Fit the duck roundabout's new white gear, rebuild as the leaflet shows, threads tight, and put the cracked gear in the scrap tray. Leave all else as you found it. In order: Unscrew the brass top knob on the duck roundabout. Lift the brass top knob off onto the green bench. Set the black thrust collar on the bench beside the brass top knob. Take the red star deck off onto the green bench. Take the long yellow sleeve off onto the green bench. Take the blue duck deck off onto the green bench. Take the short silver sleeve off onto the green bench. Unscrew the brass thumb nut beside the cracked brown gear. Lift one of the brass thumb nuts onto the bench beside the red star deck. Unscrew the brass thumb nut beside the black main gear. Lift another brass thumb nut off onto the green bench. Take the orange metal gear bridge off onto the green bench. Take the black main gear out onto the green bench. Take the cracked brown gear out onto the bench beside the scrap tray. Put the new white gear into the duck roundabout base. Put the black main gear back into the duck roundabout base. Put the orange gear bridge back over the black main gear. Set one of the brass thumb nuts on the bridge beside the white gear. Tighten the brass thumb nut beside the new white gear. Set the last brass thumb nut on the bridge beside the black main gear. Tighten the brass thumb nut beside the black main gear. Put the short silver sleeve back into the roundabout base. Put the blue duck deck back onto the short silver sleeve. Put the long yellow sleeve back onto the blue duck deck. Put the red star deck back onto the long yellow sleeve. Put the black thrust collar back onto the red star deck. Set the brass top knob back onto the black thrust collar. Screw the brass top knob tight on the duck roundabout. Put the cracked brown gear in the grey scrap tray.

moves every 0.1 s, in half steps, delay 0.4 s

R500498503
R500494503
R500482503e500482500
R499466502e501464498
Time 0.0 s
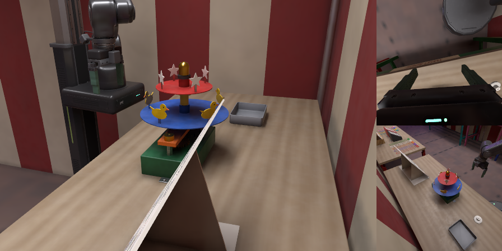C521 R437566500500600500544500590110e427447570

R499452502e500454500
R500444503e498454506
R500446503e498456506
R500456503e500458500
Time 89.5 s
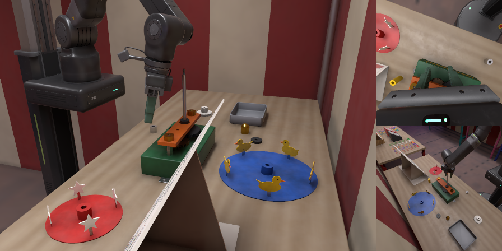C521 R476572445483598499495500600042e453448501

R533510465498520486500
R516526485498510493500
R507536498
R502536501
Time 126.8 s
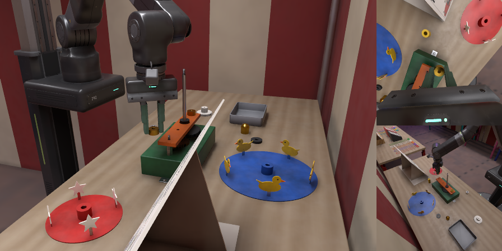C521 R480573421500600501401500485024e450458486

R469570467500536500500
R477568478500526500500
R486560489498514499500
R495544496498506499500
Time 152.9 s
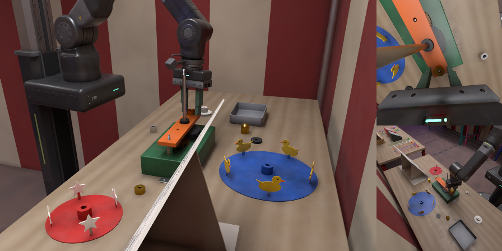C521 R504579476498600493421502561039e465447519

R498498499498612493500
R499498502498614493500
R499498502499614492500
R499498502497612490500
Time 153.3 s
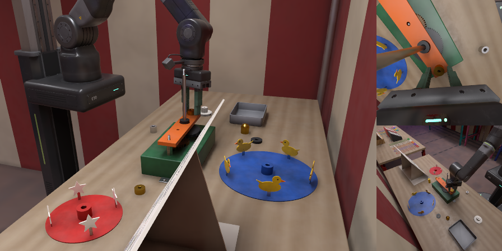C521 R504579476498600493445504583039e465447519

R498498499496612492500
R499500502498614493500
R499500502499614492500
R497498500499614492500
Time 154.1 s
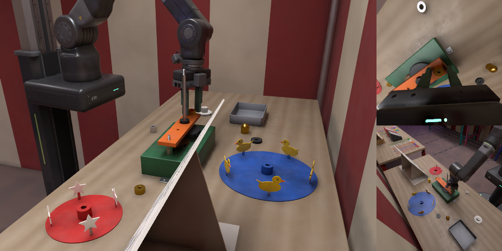C521 R504579476498600493588505546039e465447519

R500500500496614492500
R499500502497614490500
R499498502499614492500
R497498500499612492500
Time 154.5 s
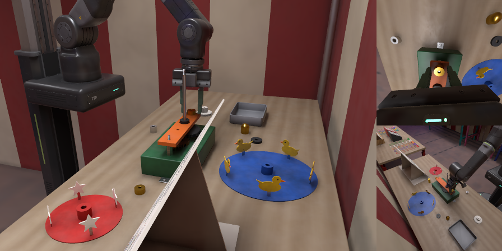C521 R504579476498600494594500466039e465447519

R498498499498612493500
R499498502496588495500
R499498502498544496500
hold
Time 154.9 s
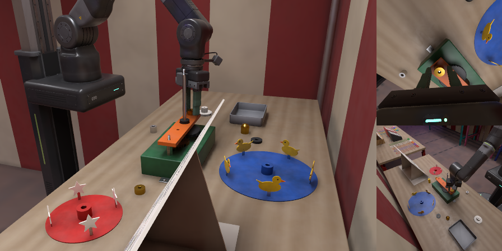C521 R504578476498600494537495407039e465447519

R497500500500502500500
R499500502500500500461
hold
hold
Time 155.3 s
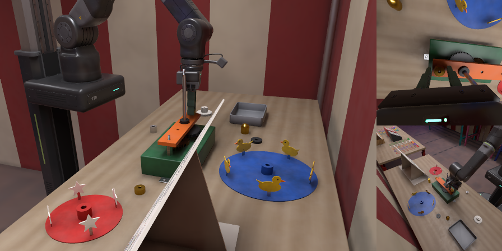C521 R504579476498600493487493401039e465447519

hold
hold
R499498502
hold
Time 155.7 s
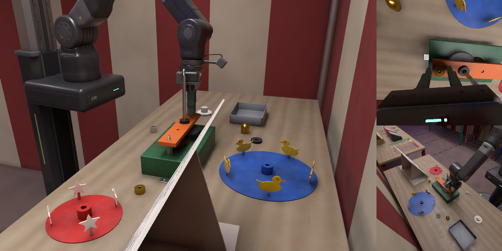C521 R504579476498600493487493401039e465447519

hold
R499498502500476503500
R499498502501432506500
R499498502501398506500
R499498502502388507500
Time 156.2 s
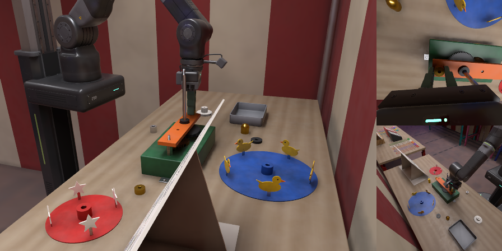C521 R504579476498600493487493401025e465447519

R499498502501386508500
R499498502501386508500
R499498502502386507500
R499498502504386508500
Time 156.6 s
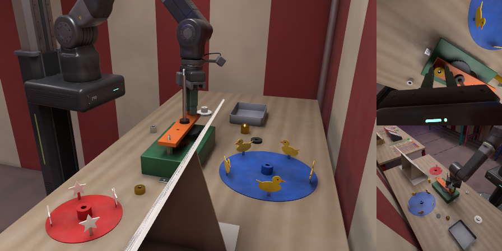C521 R504579476498600493549495413025e465447519

R499498502503388510500
R499498502503388510500
R499498502503386510500
R499498502503386510500
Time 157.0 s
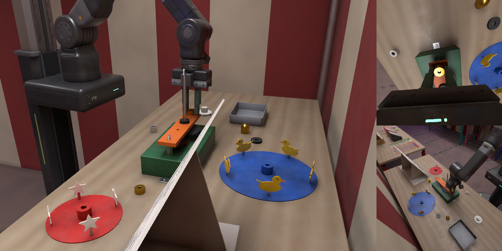C521 R504579476499600493598500478025e465447519

R499498502500386510500
R499498502500386510500
R499498502499386512500
R500498500499386512500
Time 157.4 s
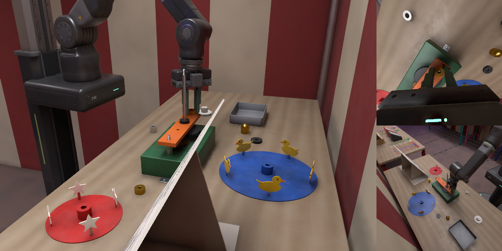C521 R504579476499600494582504557025e464447519

R500498500498386509500
R499498502500386507500
R499498502500386507500
R499498502500386507500
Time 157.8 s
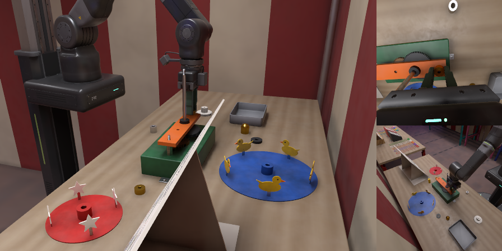C521 R504579476498600495512506599025e465447519

R499498502501412506500
R499498502500456503500
hold
hold
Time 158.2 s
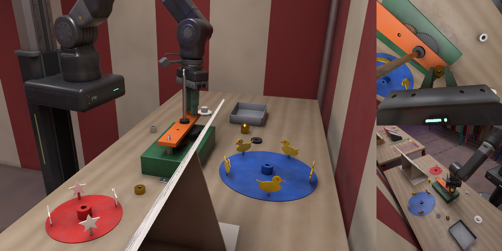C521 R504579476498600493434504575025e465447519

R499498502500500500514
hold
hold
hold
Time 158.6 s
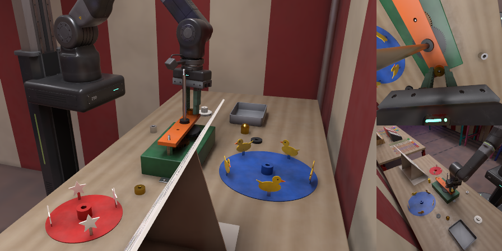C521 R504579476498600493421502561025e465447519

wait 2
R499498502500508500500
R499498502500546497500
R499498502498588493500
R498498499496610492500
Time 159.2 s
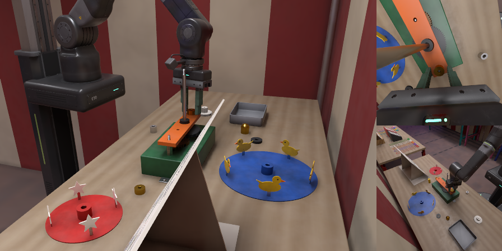C521 R504578476498600493421502561039e465447519

R499498502498614493500
R499500502499614492500
R499500502499612492500
R497498500498612493500
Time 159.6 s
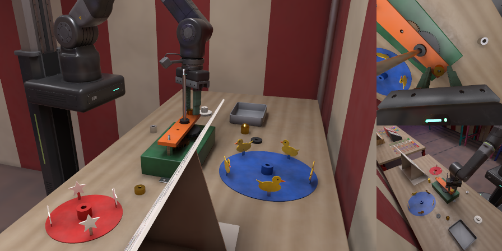C521 R504578476498600493463506593039e465447519

R499498502498614493500
R499498502496614492500
R500500500497614490500
R498498499499614492500
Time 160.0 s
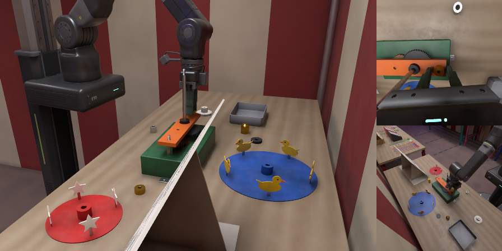C521 R504578476498600493544507590039e465447519

R497498500499614492500
R499498502498612493500
R499500502498612493500
R499500502496614492500
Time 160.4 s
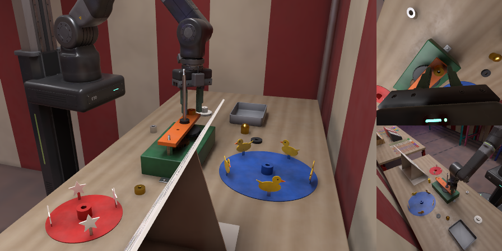C521 R504578476498600493596504527039e465447519

R499498502496614492500
R499498502497612490500
R497498500499612492500
R497498500499614492500
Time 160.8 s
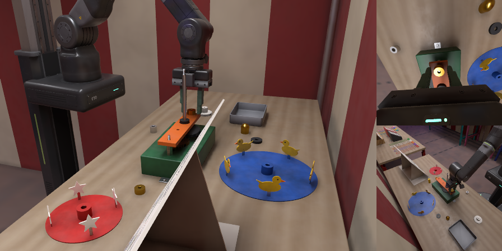C521 R504579476498600493585498447039e465447519

R500498500498606493500
R499498502498568496500
R499500502
hold
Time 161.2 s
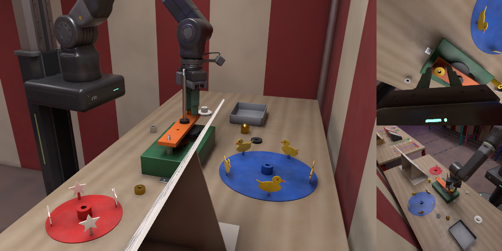C521 R504578476498600494517494402039e465447519

R499498502500500500461
R499498502
hold
hold
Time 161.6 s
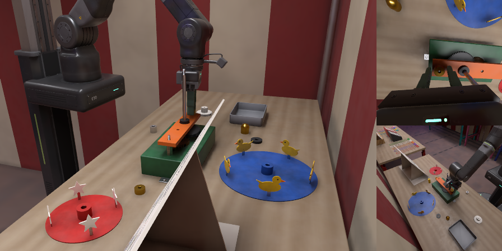C521 R504579476498600494487493401039e465447519

hold
hold
R499498502498492499500
R499498502499454502500
R499498502501412506500
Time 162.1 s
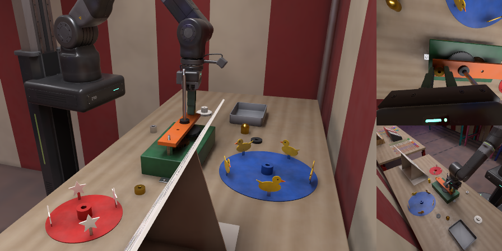C521 R504578476498600494487494401024e465447519

R499498502501390508500
R499498502501386508500
R499498502501386508500
R499498502502386507500
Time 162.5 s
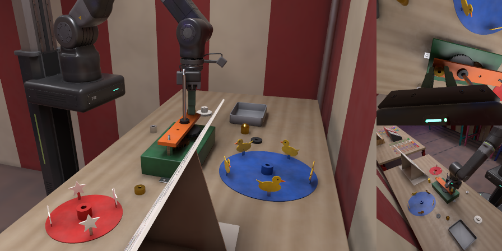C521 R504578476498600494520494402024e465447519

R499498502502388507500
R499498502502388507500
R499498502503386510500
R499498502503386510500
